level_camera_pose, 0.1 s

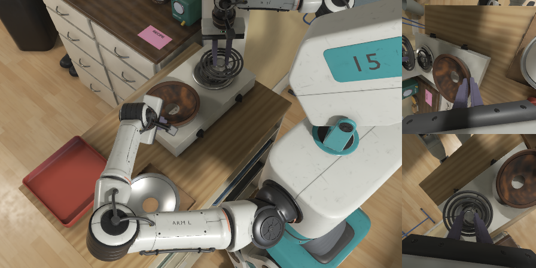R 66 874 810, 0 100 0, -100 0 -4, 29. L -126 915 582, 13 88 46, -24 48 -84, 8. Base. Camera 1043, 0 86 51, 100 0 0
R516718453500600500400500496029 L468729396513588546476548416008 B500500500

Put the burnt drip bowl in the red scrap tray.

R516718452500600500400500496000 L468726395514586549476551418000
